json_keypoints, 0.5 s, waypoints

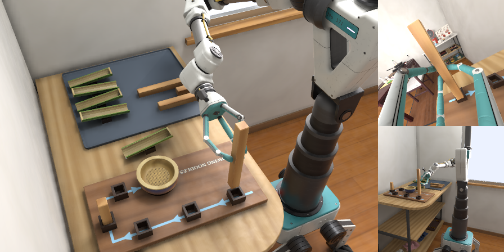R 398 94 966, 1 98 -20, 51 -18 -84, 27, tips 0 -19 198, 22 13 199, -15 7 198. Base. Camera 774 626 1726, -28 -64 -71, -92 40 0
{"arm": {"points": [397.0, -23.2, 989.9, 385.9, 98.6, 985.9, 410.0, 90.2, 945.9], "thumb": [0.0, -18.6, 197.7], "index": [21.8, 12.6, 199.4], "middle": [-15.1, 7.0, 197.6]}, "base": [0.0, 0.0, 0.000]}

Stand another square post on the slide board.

{"arm": {"points": [393.2, -8.5, 980.8, 388.0, 112.3, 973.5, 404.7, 106.8, 945.5], "thumb": [0.0, -16.5, 197.3], "index": [11.0, 6.0, 196.3], "middle": [-9.5, 7.6, 196.3]}, "base": [-0.1, 0.1, 0.000]}
